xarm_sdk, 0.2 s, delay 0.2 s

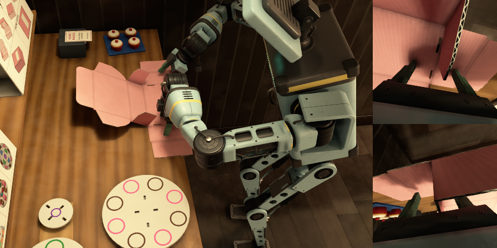R 516 -230 933, 62 8 -78, -15 99 -1, 75. L 505 15 916, 15 2 -99, -15 99 0, 89. Base. Camera 533 1065 2092, -7 -66 -74, -100 3 7
right.set_servo_cartesian([515.7, -229.7, 933.1, -179.2, 39.0, -171.1])
right.set_gripper_position(580)
left.set_servo_cartesian([504.9, 15.1, 916.0, -179.9, 8.8, -171.6])
left.set_gripper_position(689)
base.move(0.0, 0.0, 0.0)

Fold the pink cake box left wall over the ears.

right.set_servo_cartesian([555.7, -217.8, 917.3, -179.1, 35.8, -171.4])
left.set_servo_cartesian([504.9, 15.0, 905.1, -179.9, 8.4, -171.6])
left.set_gripper_position(690)
base.move(0.0, 0.2, 0.0)
